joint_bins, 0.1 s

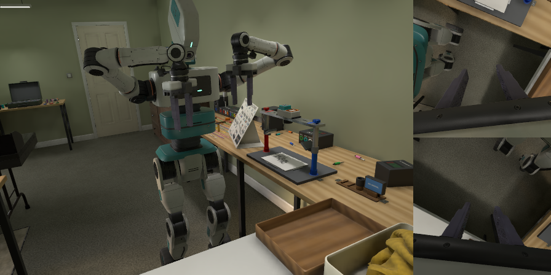R joints 124 34 -105 102 -61 90 39, 421 -140 337, -1 0 -100, -42 91 0, 52. L joints 119 44 -85 116 -59 103 16, 338 163 373, 0 1 -100, 87 49 0, 63. Torso joints 381. Base. Camera 1343 -422 576, -89 36 -29, 39 92 -7

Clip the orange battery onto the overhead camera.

128 128 128 128 128 128 128 103 128 128 128 128 128 128 128 125 128 111 128 128
